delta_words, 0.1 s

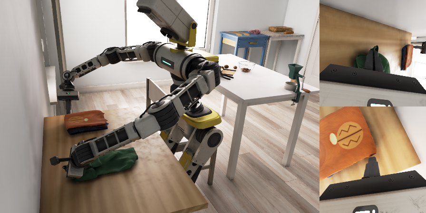R -496 671 1391, 7 85 -53, -99 -1 -15, 0. L -333 662 872, -50 70 52, -2 -61 79, 3. Base. Camera 710, 1 41 91, 100 -3 0

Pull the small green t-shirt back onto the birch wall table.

R right 2 near 5 L right 0 tipaway 0 close 3
